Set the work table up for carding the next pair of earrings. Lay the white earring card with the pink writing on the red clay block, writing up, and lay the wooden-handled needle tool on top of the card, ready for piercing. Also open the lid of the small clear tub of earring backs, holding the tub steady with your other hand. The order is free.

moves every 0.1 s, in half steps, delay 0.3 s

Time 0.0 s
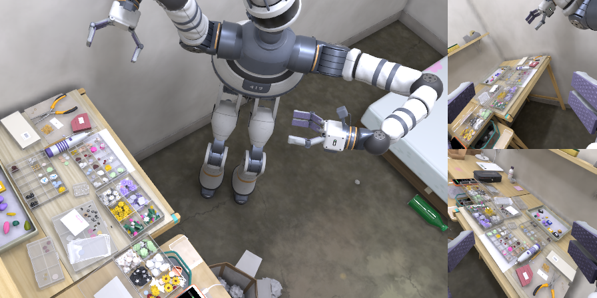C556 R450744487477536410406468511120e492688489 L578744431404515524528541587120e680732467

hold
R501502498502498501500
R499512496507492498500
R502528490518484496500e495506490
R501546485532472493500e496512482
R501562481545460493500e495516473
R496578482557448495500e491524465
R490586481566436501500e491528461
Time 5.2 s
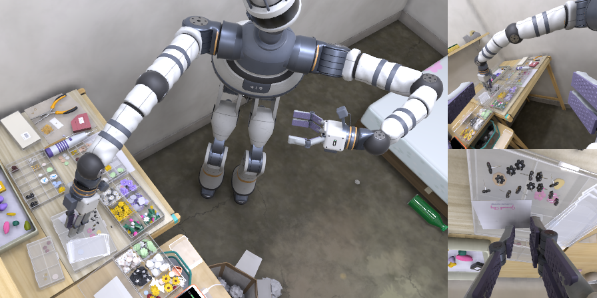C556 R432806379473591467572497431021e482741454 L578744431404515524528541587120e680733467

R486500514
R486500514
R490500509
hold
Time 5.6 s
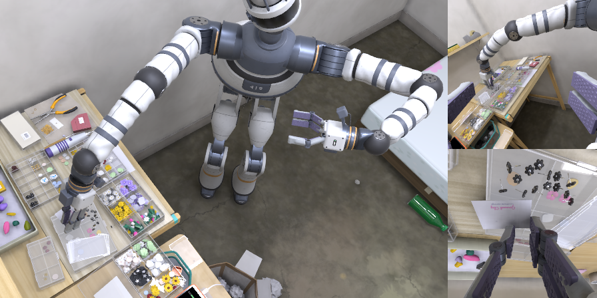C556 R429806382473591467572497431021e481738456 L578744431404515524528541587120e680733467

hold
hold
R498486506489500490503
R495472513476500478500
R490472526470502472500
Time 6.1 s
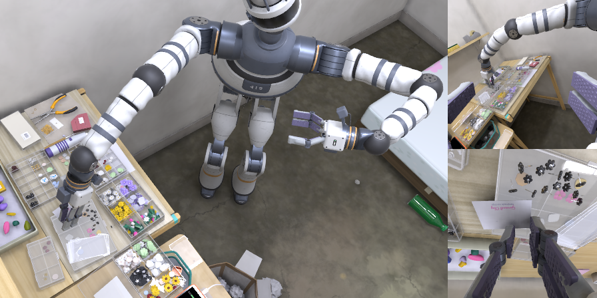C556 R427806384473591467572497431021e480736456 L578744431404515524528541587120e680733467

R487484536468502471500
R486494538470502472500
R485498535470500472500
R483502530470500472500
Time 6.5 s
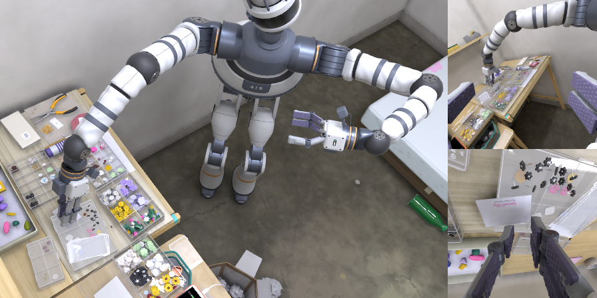C556 R426803386483588456571480432024e474728462 L578744432404515524528542587120e680733467

R480506527468502471500
R477512522468502471500
R478516520468500471500
R477518517468500471500
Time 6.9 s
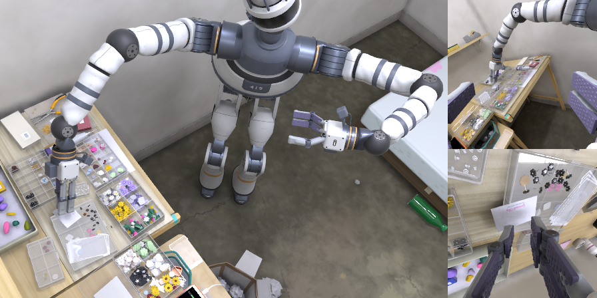C556 R424802393498579438564453439024e459725477 L578744431404515524528542587120e680733467

R477518515469502474500
R483520511479502482500
R492522505488502491500
R504518495495500496500
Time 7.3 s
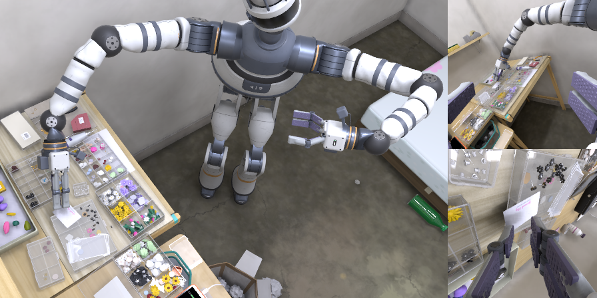C556 R420805396511563423552430451024e447737490 L578744431404515524528541587120e680733467

R509512493497500497500
R512508490
R512504490497500497500
R509492493492500493500
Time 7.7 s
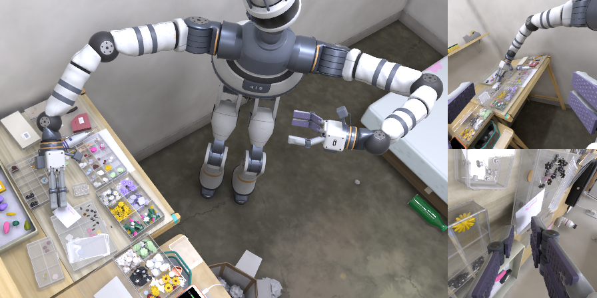C556 R418809397515553417545421458024e445745493 L578744431404515524528541587120e680733467

R504478495488500487500
R501470498486500484500
R501470498487500484500
R501480498491500490500
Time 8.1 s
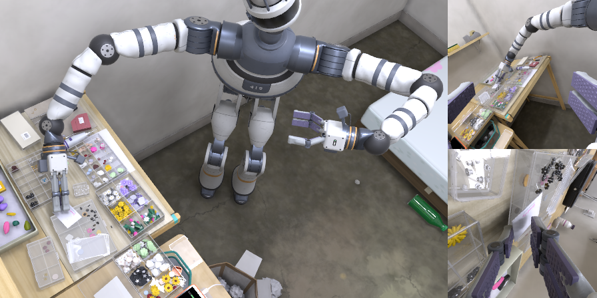C556 R420809395517550415543419460024e445746492 L578744431404515524528541587120e680733467

R500492500495500496500
hold
R502500501500500500476
R500500500
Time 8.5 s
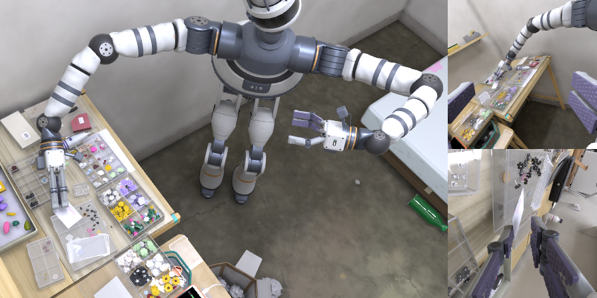C556 R420804395521542412535412467024e444748494 L578744431404515524528541587120e680733467

R500500500
hold
hold
hold
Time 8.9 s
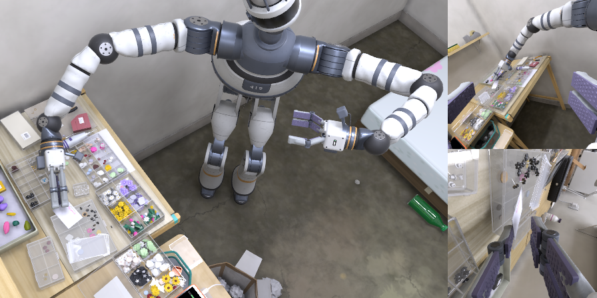C556 R420803395521541411534412468024e444748494 L578744431404515524528541587120e680733467

hold
hold
hold
hold
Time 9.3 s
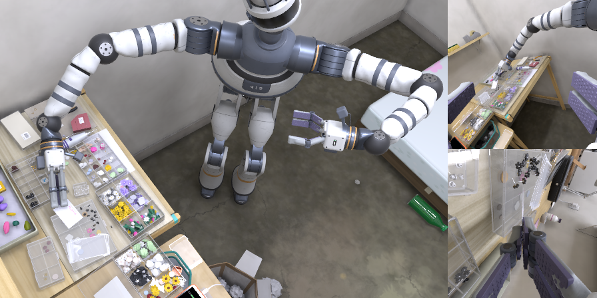C556 R420803395521541411534412468000e444748494 L578744431404515524528541587120e680733467

R500478500
R498456499502502501500
R487450495516518502500
R477458492531536503500
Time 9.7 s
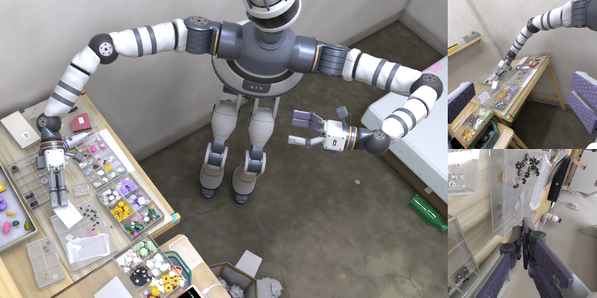C556 R420803395521541411534412467000e444748494 L578744431404515524528541587120e680733467

R470468495540548502500
R466474505540552500500
R467480516539554497500
R470482525537554497500
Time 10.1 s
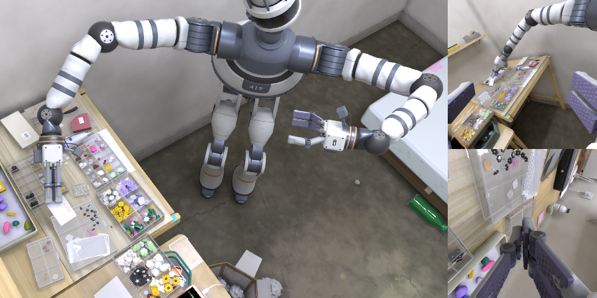C556 R418795394507552415529417452000e445738495 L578744431404515524528541587120e680733467

R475484533532554495500
R477484539528552493500
R483490547522552491500
R487494555518554492500
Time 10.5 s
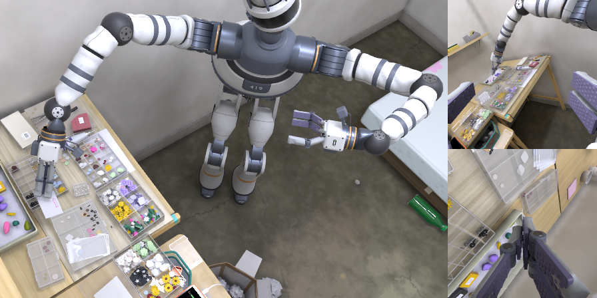C556 R411791398482572433505432426000e457719485 L578744431404515524528541587120e680733467

R490498562511554493500
R494500568508552495500
R500504577503552499500
R504508582499554502500
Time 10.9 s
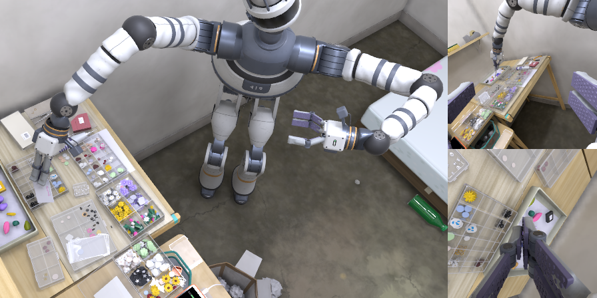C556 R408788408466581452473443422000e472711474 L578744431404515524528541587120e680733467

R508512590497554508500
R513516594495552513500
R520518597493552519500
R526522603494552523500
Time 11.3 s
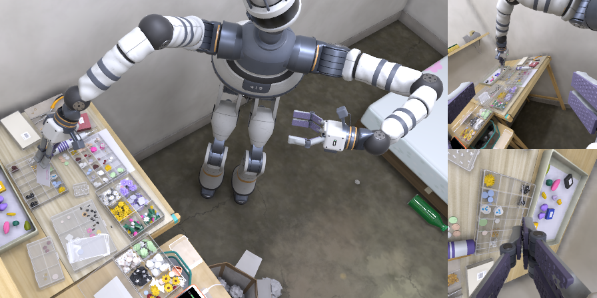C556 R408789423451581467448443437000e483705471 L578744431404515524528541587120e680733467

R533524608494554528500
R538526605495552530500e550516469
R537524592500544530500
R534520576504534525500
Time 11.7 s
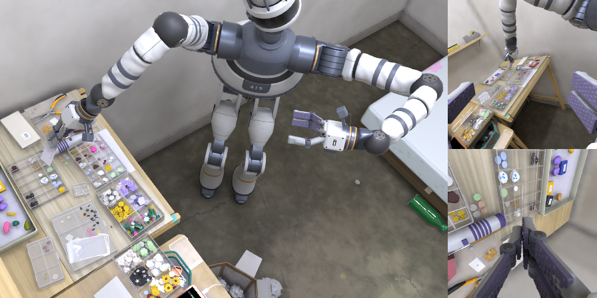C556 R412792443432571482438431461000e493701470 L578744431404515524528541587120e680733467

R531518562503528522500
R530518558501526520500
R534518559503528520500
R536518558505528521500
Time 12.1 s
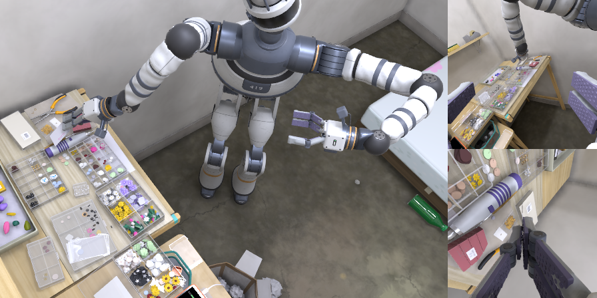C556 R418795459418557502444420479000e501705465 L578744431404515524528541587120e680732467

R539516557507528522500
R536516553508524520500
R523512536504516512500
R511508517502508505500
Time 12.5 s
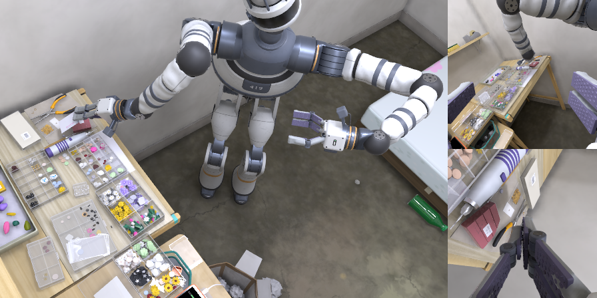C556 R425798471412544518454412487000e509713458 L578744431404515524528541587120e680732467

R503504503
hold
hold
hold
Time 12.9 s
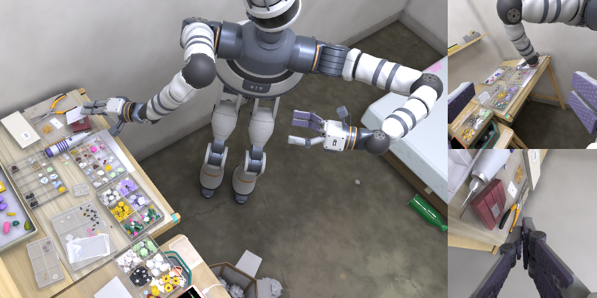C556 R429800477411536527459409489000e513720454 L578744431404515524528542587120e680732467

R508518503
R516534504
R514538503
R506528502500500500511
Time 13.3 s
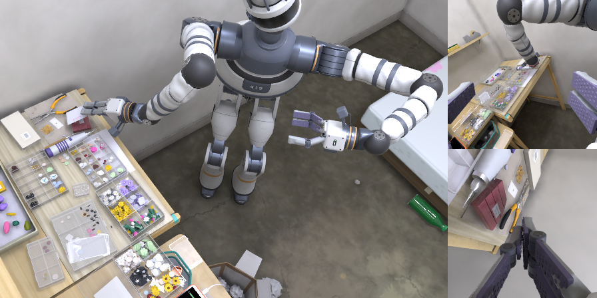C556 R429800477411537528459409489000e513720454 L578744431404515524528541587120e680733467

R502516501
R500506500
hold
hold
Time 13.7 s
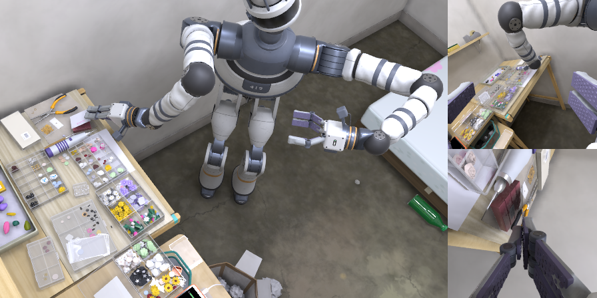C556 R431806477411536528460409488000e513725452 L578744431404515524528541587120e680733467

hold
R500502500
R504512499
R506522500
R506526500
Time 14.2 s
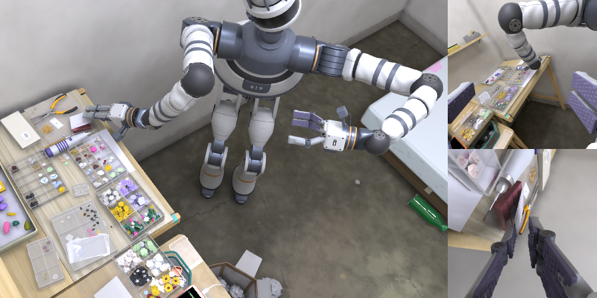C556 R431807477411536528459409489017e512726452 L578744431404515524528541587120e680733467

R506524502
R511516504
R519506505e502498501
R528502506e501486503
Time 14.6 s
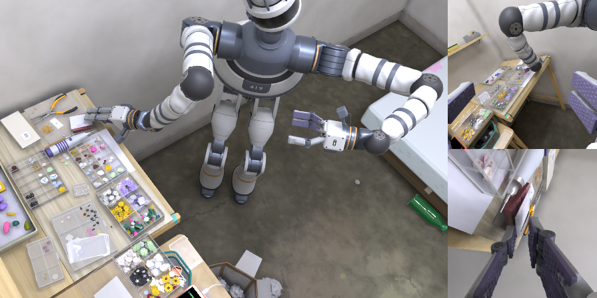C556 R432810477411536528459409489017e512729451 L578744431404515524528541587120e680733467

R525500507e501488503
R515500505e499494502
R506498502
hold
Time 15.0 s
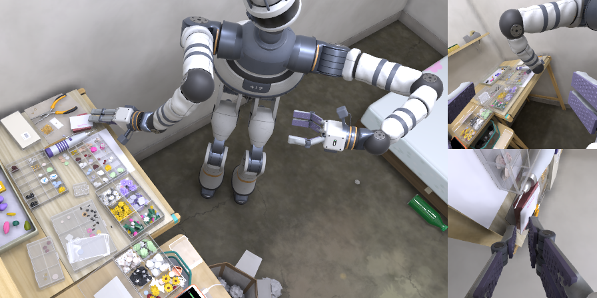C556 R435812478411536528459409489017e513730450 L578744431404515524528542587120e680732467

hold
hold
R495462496
R490432492494500498500
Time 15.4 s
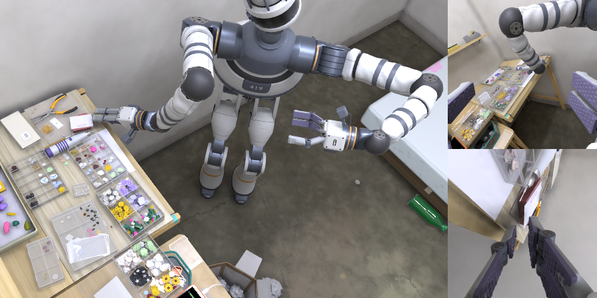C556 R438812479411536528459409489017e513729451 L578744431404515524528542587120e680733467

R476436483474502489500
R463466474454504479500
R454486468443508471500
R453490466440512467500
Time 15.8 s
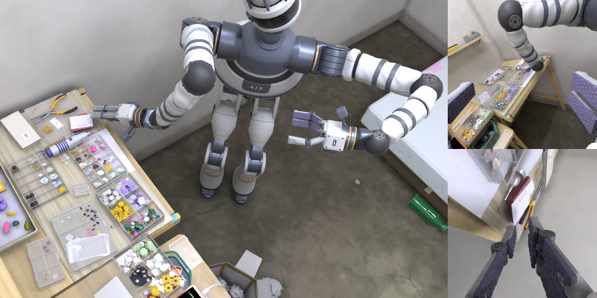C556 R437806478411537527459409490017e513722453 L578744431404515524528542587120e680733467

R454492464440514465500
R452494461443516464500e413444587
R454496464446518461500e428464574
R453496466449522460500e450482550
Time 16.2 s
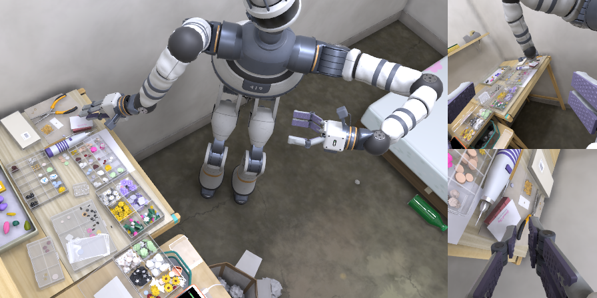C556 R429801472421560515444420522017e501704465 L578744431404515524528541587120e680733467

R451498465450524456500e487514489
R450496461452524455500e501542449
R451488454456524456500
R456490463463526455500
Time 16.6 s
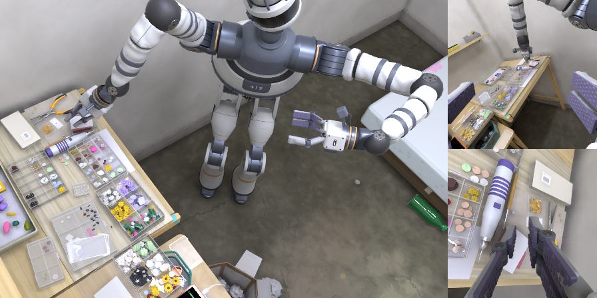C556 R419800465441581497432452555017e486696479 L578744432404515524528542587120e680732467

R471496481477518470500
R486498491490508488500
R499500497
hold
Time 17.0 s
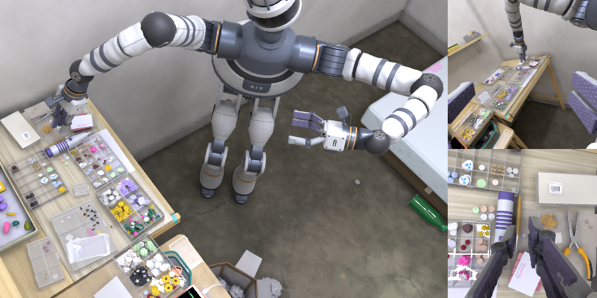C556 R410799458466592480435493576017e483705472 L578744431404515524528541587120e680732467

hold
R488516498513502494500
R477534498526504488500
R475548497530504488500
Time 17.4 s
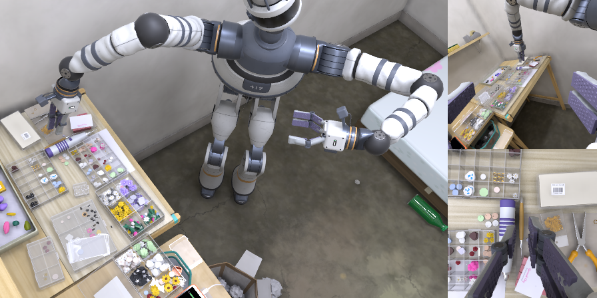C556 R409799457471593477438500578017e480706472 L578744431404515524528541587120e680732467

R483550500525504490500
R494540500
R498530499
R501520498500500500500
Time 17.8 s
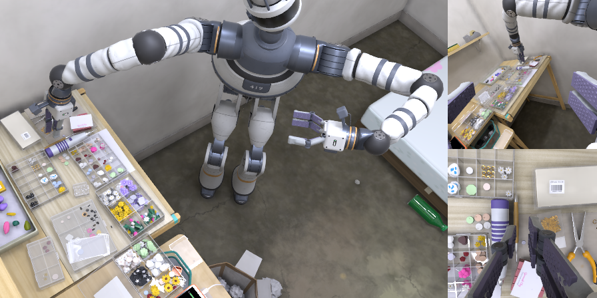C556 R405804456476597490439493579017e478717465 L578744431404515524528541587120e680732467

R500512500
R497504503
R494504506
R492504510
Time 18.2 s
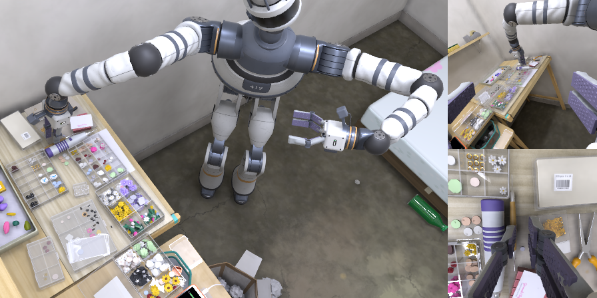C556 R404811456479598496440490579017e476723463 L578744431404515524528542587120e680732467

R492504510
R491504512
R491504512
R493500508
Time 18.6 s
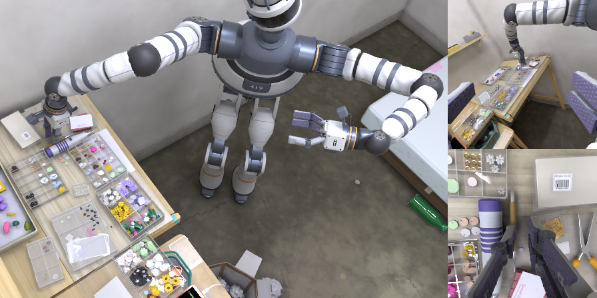C556 R404811457479598496439490579017e475724463 L578744431404515524528541587120e680732467

R496496505
hold
hold
hold
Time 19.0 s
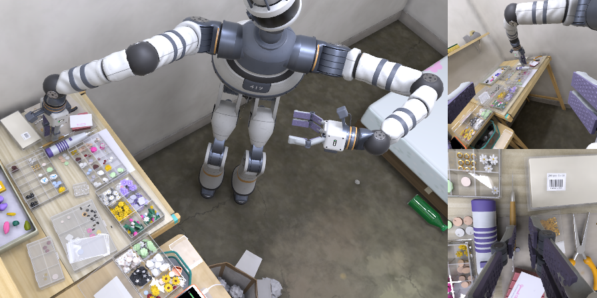C556 R403811459479598496440490579017e474723464 L578744431404515524528541587120e680732467

hold
R515500493503506497500
R528500487504514495500
R525506490504516495500
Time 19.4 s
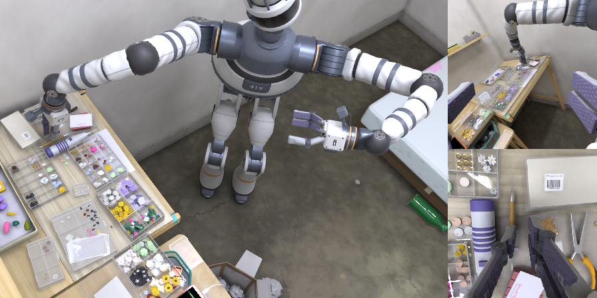C556 R402810459479598496440490579017e474723464 L578744431404515524528541587120e680732467

R510512497501514498500
R499518502500516500500
R497516501500518500500
R497510501500514500500
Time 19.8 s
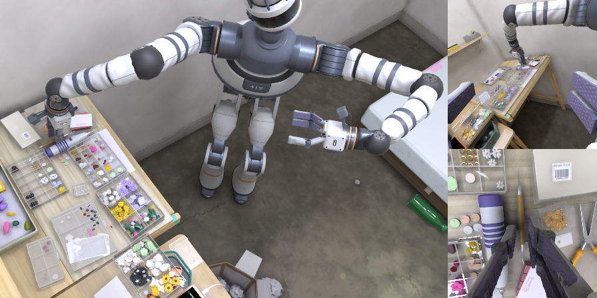C556 R406811457481598500446489584017e478724462 L578744431404515524528541587120e680732467

hold
hold
R500506500500500500491
hold
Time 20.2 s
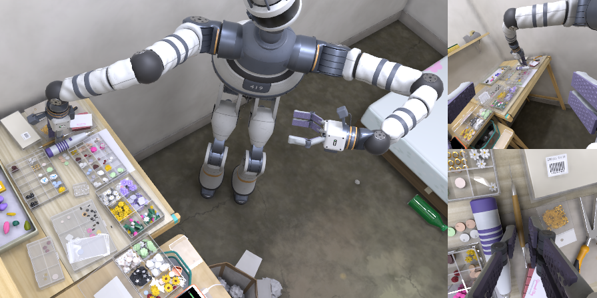C556 R406813458481598502455489588017e477727460 L578744431404515524528542587120e680732467

hold
hold
hold
hold
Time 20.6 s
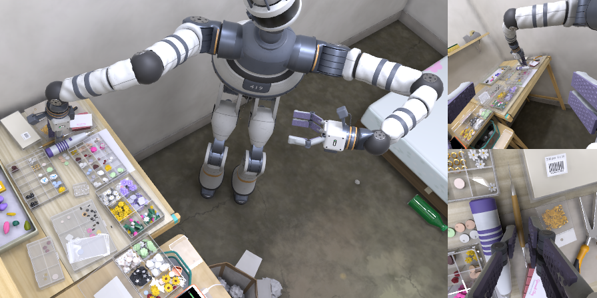C556 R406813458481598503455489589017e478727460 L578744431404515524528541587120e680732467

R501508498498500499497
hold
R501498498
R501480498
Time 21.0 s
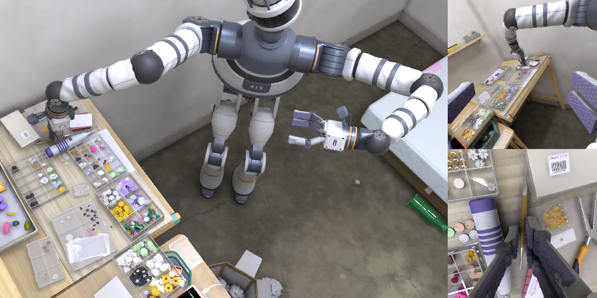C556 R406813458481598503455489589009e478727460 L578744431404515524528541587120e680732467

R500464500
R499454502
R500464500
hold
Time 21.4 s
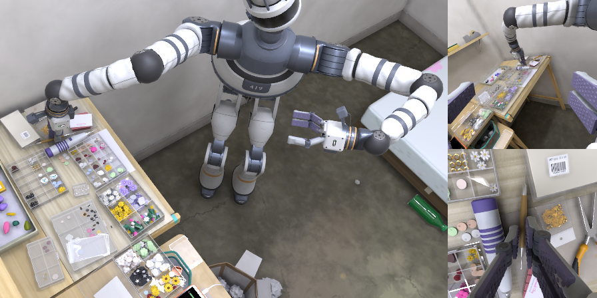C556 R406811457481598502455489589008e478726460 L578744431404515524528541587120e680732467

R500494500
R500500500
hold
hold
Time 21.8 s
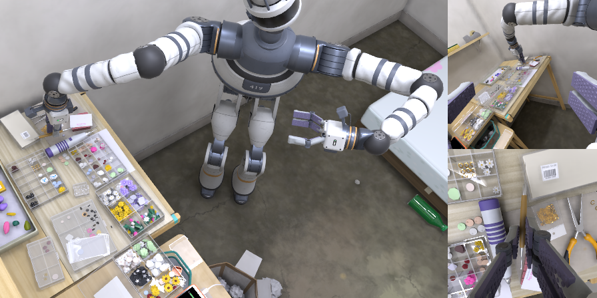C556 R406805458481598502455490589008e479723461 L578744431404515524528541587120e680732467

hold
R525500524500508500500
R553500547500516500500
R569498561500520500500e547468494
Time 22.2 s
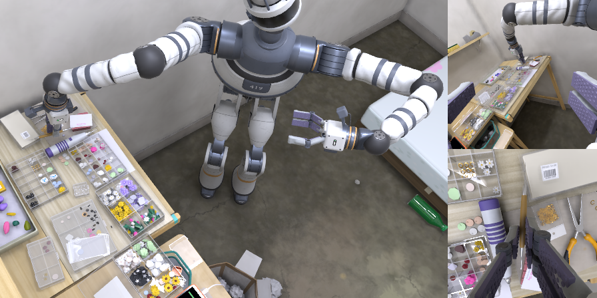C556 R406805458481598502455490589008e479723461 L578744431404515524528541587120e680732467

R569498561501522498500
R567500563503522499500
R564500559503522499500
R544500542
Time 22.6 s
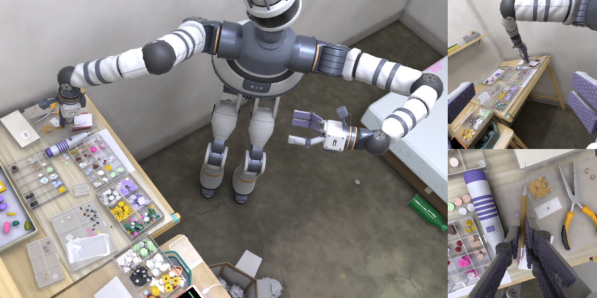C556 R416805467481598503464490593008e485718461 L578744431404515524528541587120e680732467

hold
hold
hold
hold
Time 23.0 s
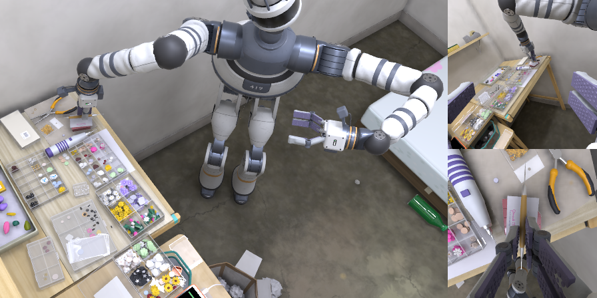C556 R426804476481598505475490596008e493712461 L578744432404515524528542587120e680732467

R496512499
R494524498
R494526500
R497518501500502500510
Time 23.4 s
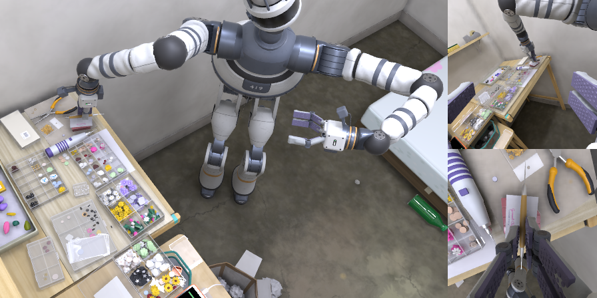C556 R426805476482598506475490596008e493713461 L578744431404515524528541587120e680732467

R500508500
hold
hold
hold
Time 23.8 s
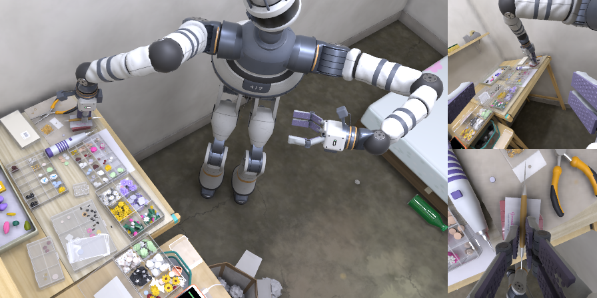C556 R425809476482598506476489596008e490715461 L578744431404515524528542587120e680732467

hold
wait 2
R500476500
R501452498500500500535
R502436490
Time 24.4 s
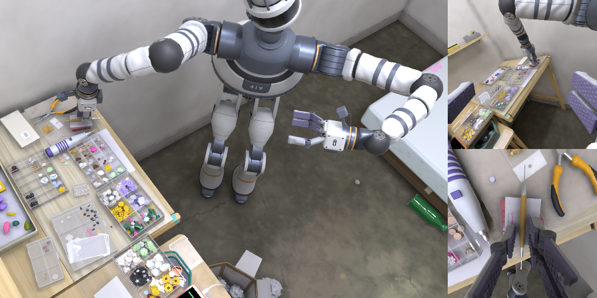C556 R425809476482598506476489596019e490715460 L578744431404515524528541587120e680732467

R502438482
R503440475
R503444475
R501462485
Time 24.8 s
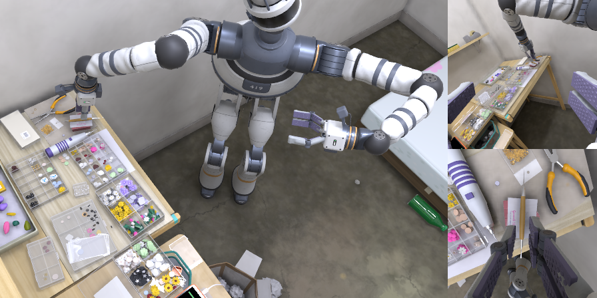C556 R425800475482598506476490597019e494712461 L578744432404515524528542587120e680732467

hold
hold
hold
hold
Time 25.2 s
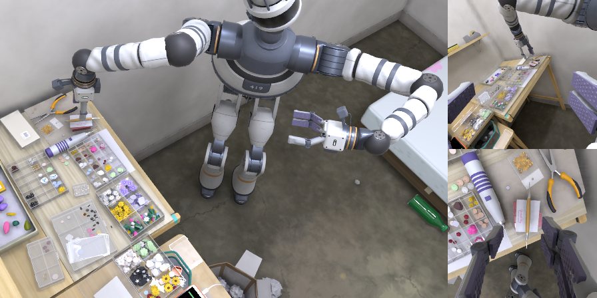C556 R426790471482598506476489596054e499709462 L578744431404515524528541587120e680732467

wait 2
R499502497500498500500
R491506484495492502500
R476516460488484510500
R460526428481476518500
R451530401475470527500
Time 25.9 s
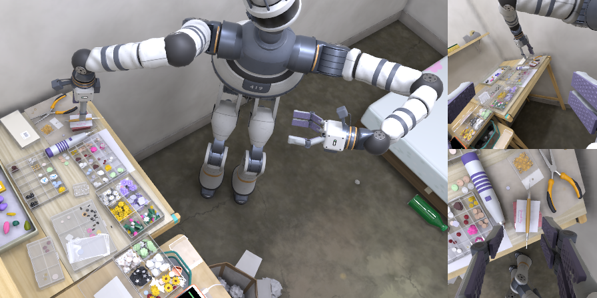C556 R426791471482598506476489596054e499709462 L578744431404515524528541587120e680732467

R444528380471466534500
R445520369470470540500
R450510369471480545500
R460500381475492544500e462492522
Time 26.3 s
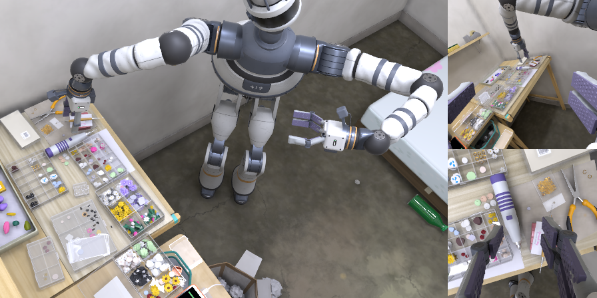C556 R419795458472596492462497592054e495709463 L578744431404515524528541587120e680732467

R477496406484504537500e456488529
R499496421494514523500e455490530
R526500435501522504500e461496524
R552506444505522491500e471504515
